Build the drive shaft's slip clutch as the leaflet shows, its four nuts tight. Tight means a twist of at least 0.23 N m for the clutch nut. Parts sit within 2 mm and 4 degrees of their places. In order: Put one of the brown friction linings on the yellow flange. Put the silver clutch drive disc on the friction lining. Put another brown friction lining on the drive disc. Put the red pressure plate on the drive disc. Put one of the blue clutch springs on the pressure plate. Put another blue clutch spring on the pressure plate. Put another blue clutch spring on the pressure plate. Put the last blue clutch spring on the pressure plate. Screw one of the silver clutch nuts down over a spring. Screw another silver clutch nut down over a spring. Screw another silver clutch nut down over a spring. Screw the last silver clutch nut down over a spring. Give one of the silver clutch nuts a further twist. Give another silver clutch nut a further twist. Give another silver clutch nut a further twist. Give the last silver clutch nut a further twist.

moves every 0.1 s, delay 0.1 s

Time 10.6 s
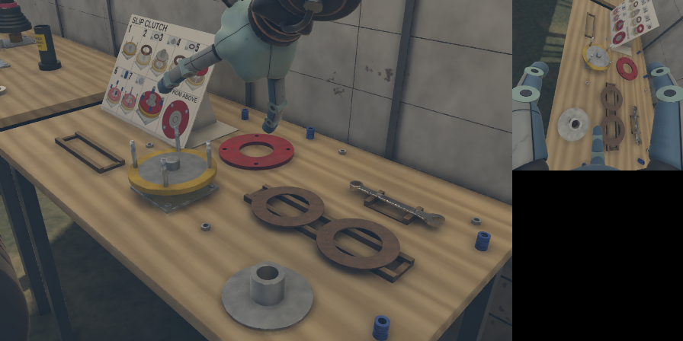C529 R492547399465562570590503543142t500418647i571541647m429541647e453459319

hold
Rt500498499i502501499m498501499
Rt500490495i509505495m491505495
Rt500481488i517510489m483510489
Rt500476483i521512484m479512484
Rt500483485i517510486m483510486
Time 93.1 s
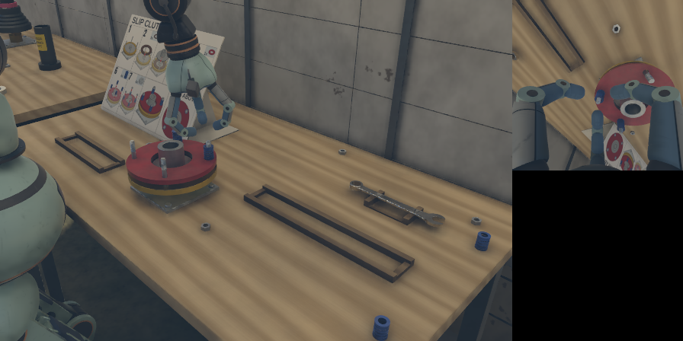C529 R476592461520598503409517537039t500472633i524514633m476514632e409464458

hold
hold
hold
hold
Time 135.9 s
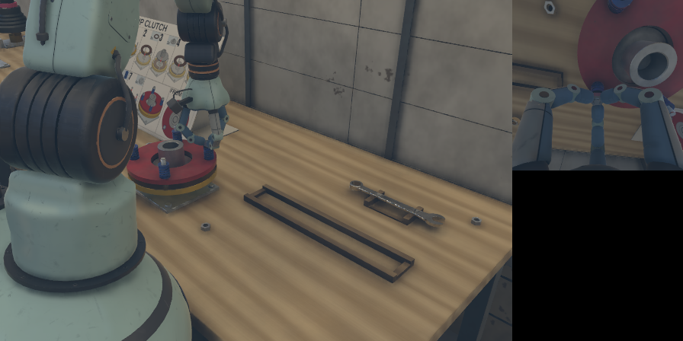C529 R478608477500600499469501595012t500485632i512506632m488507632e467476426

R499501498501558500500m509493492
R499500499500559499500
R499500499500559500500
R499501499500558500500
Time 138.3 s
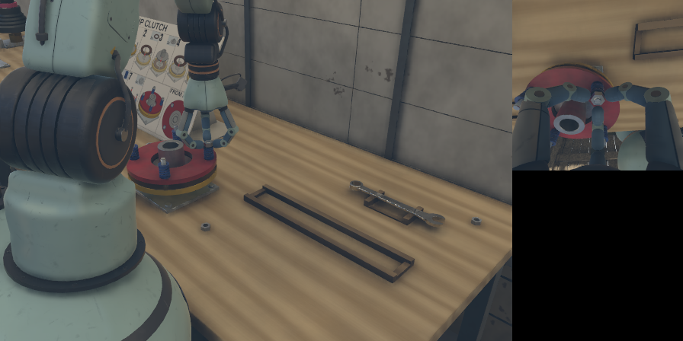C529 R477608476500600499521499402024t500480632i517510633m483510632e467476426

R500500500500441500500
R500500500500441501500
R500500500500441501500
R500500500500441501500
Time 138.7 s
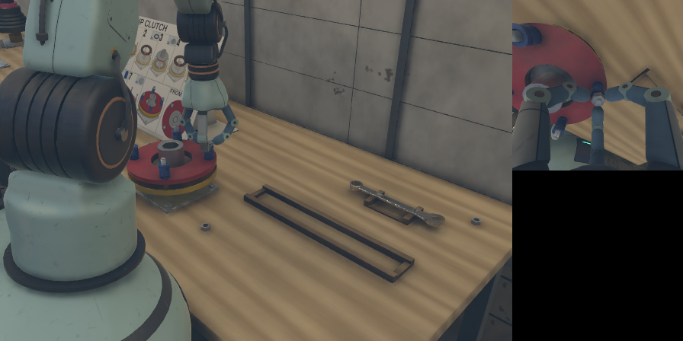C529 R477608476500600499588499453024t500480633i517510633m483510632e467476426

R500500500500441500500
R500500500500441500500
R500500500500441501500
R500500500500441501500
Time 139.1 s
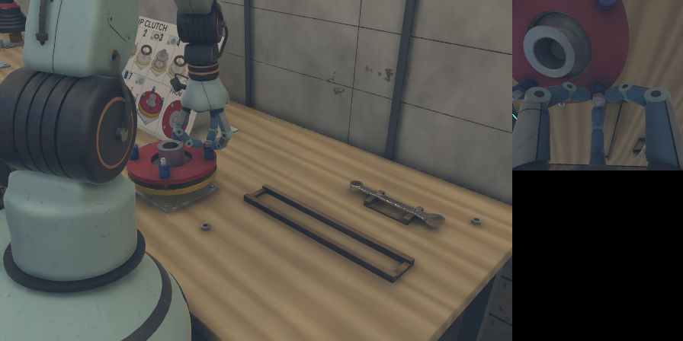C529 R477608476501600499592500539024t500480633i517510633m483510632e467476426

R500500500500441500500
R500500500500441500500
R500500500500442500500
R500500500500442500500
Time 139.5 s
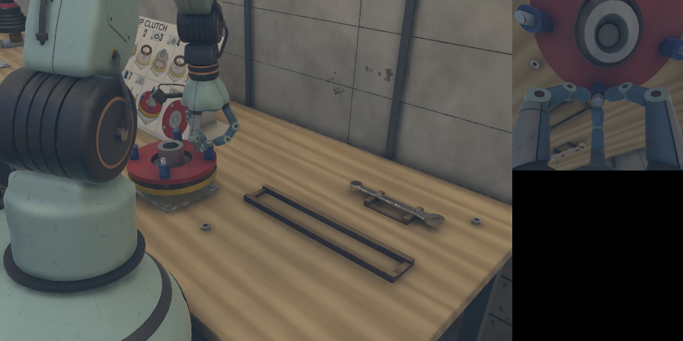C529 R477608476500600499527500596024t500480633i517510633m483510632e467476426

R500500500499442500500
R500500500499441500500
R500500500500442501500
R500500500500441501500
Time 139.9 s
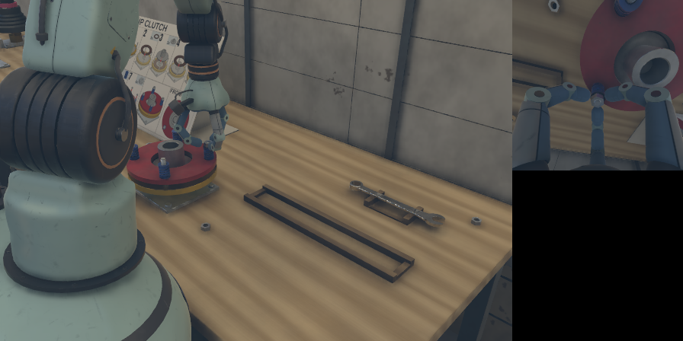C529 R477608476501600499443501582024t500480633i517510633m483510632e467476426

R500500500500442500500
R500500500500442500500
R500500500500441500500
R500500500500441500500
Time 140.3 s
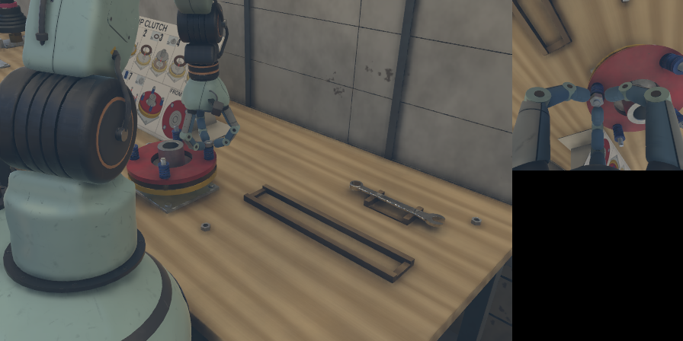C529 R477608476500600499400500508024t500480633i517510633m483510632e467476426

R500500500500445500500t500505500i495498500m504498500
R500500500500465500500
Rt500505500i495497500m504498500
Rt500499500i495497500m504498500
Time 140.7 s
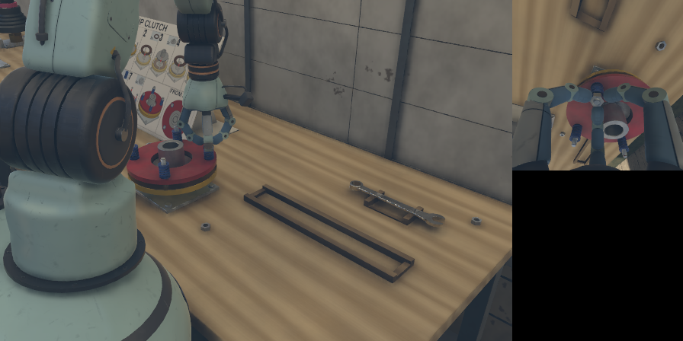C529 R477608476500600499421500439018t500483633i514509633m485509632e467476426

R500500500500500500500i499499500m504498500
Rt500502499i498498498m502499499
Rt500506497i494496495m505497496
Rt500507496i492495493m507496494
hold
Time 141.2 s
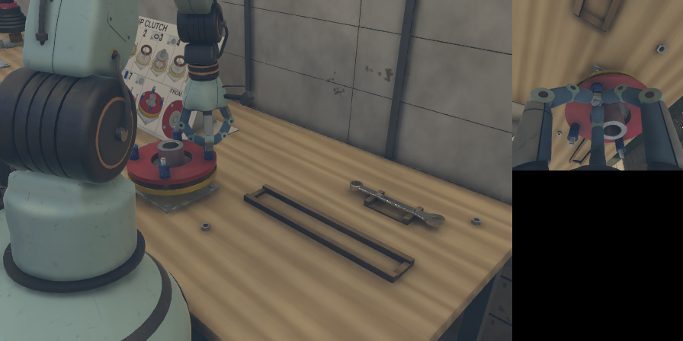C529 R477608476500600499422500437013t500485632i512507633m488507632e467476426

Rt500505497i492496495
hold
hold
R500499500500525500500
R500499500500549500500
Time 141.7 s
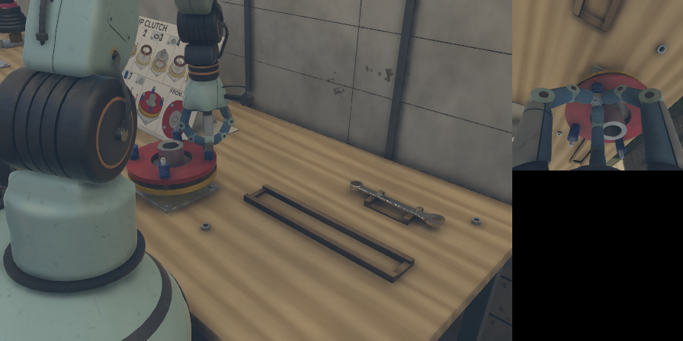C529 R478608476500600499419500442012t500485632i512507632m488507632e467476426

R500500500500557500500
R500500500500559500500t500506497i491495494m508495495
R500499500500559500500t500507496i490495493m509495494
R500499500500560500500m509495493
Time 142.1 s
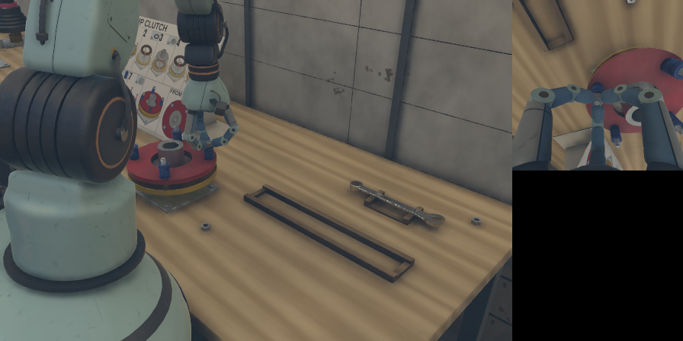C529 R477608476500600499403500523012t500485632i512507632m488507632e467476426

R500500499500559500500
R500500499500558500500m509494493
R500500499500559500500
R500500499500560500500
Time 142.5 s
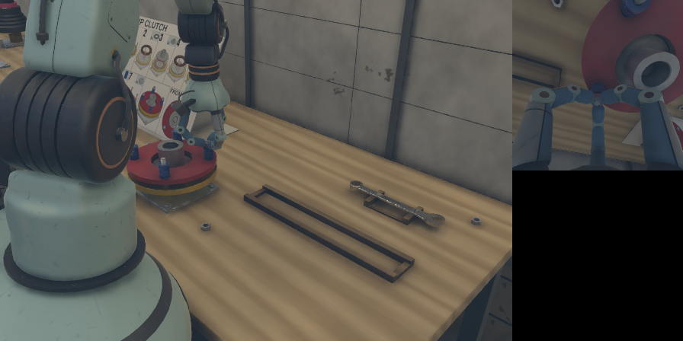C529 R478608476500600500457500590012t500486632i512507632m488508632e467476426

R500499499500559500500
R499499499499559500500
R499500499500559500500
R499500499500558499500
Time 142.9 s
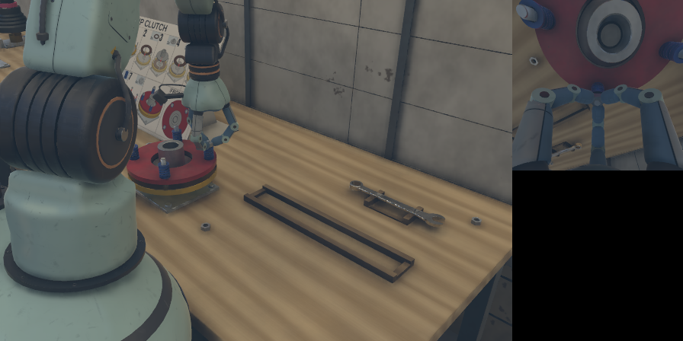C529 R478608476500600499543501590012t500486632i511507632m488508632e467476426

R499499499500559499500
R499500499500559500500
R499500499500558500500
R499500499500560500500i489495492
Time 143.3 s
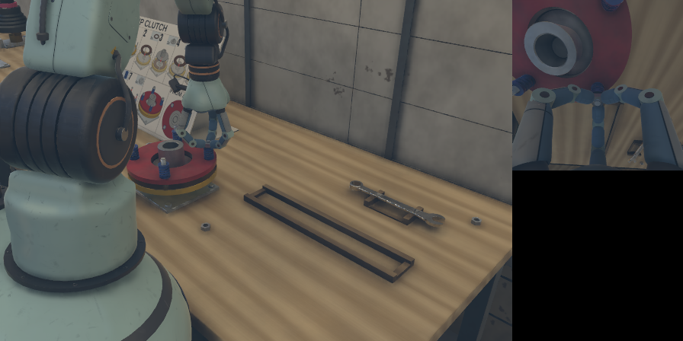C529 R478608476500600499597500524012t500486632i512507632m488508632e467476426

R499500499500559499500
R499499499500558499500
R499499500500558500500
R499500500500559500500
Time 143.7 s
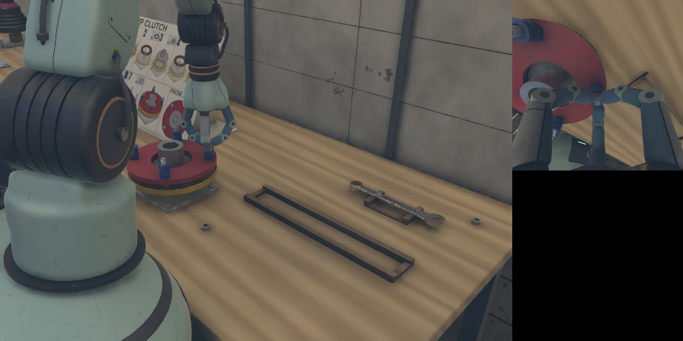C529 R478608476500600499580499440012t500486632i512507633m489508632e467476426

R499500500500559499500
R499500500500555499500t500505497i491496495m507496496
R499499500500534500500t500502499i497499499m502498499
R499499500500512500500t500499500i501500500m499500500
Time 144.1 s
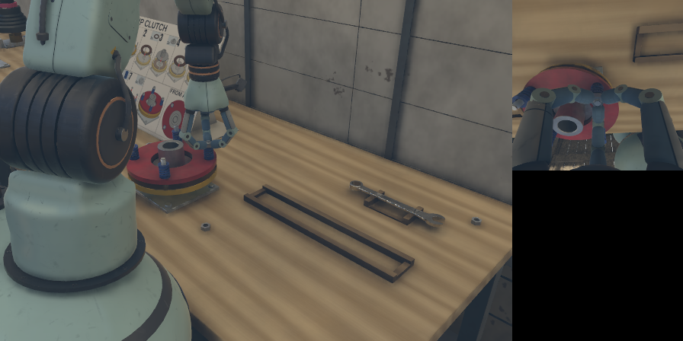C529 R478608476500600499511499401012t500486632i512507633m489508632e467476427

Rt500497500i503501500m497501500
Rt500495499i504502499m496502499
hold
Rt500498500
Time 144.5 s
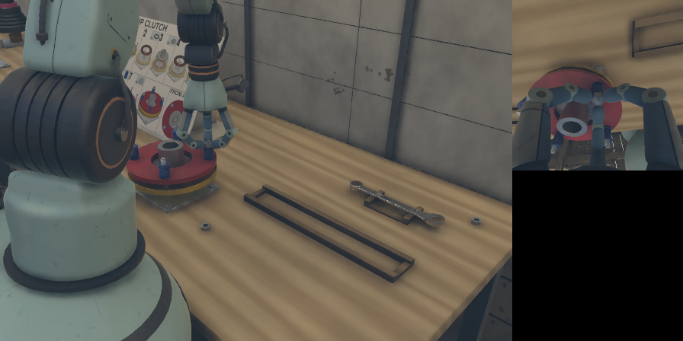C529 R477608476500600499506499400020t500482632i516509633m485509632e467476426

Ri501501500m498501501
R500500500500496500500i501501500
R501500500500475500500t500500501m499500501
R501500500500453500500
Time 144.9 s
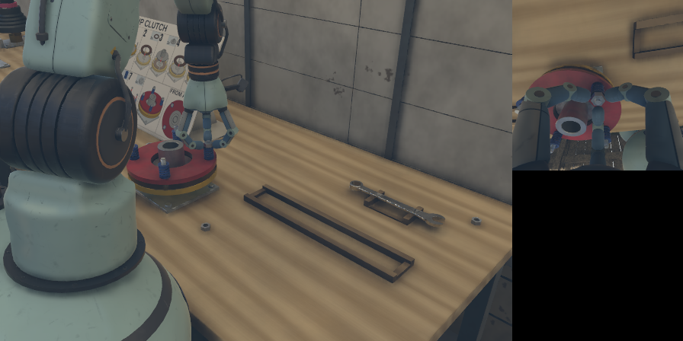C529 R477608476500600499514499401023t500480632i517510632m483510632e467476426

R500500500500444500500t500499500m499500500
R500500500500442501500
R500500500500441501500
R500500500500442500500
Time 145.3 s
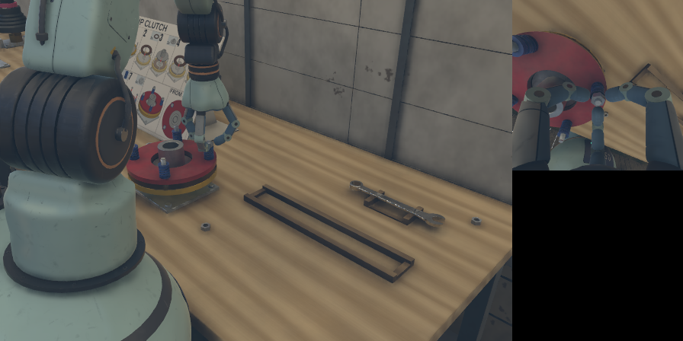C529 R478608476500600499583499444025t500480632i517510632m483510632e467476426

R500500500500441500500
R500500500500442501500
R500500500500441501500
R500500500500441500500
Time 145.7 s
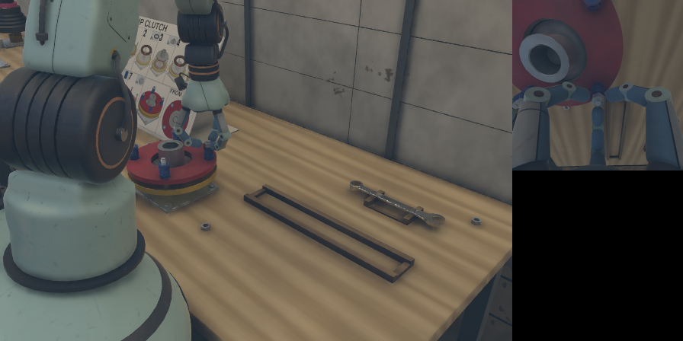C529 R478608476500600499596500528025t500479632i517510632m482510632e467476426

R500500500500441500500
R500500500500441500500
R500500500500441500500
R500500500499441500500
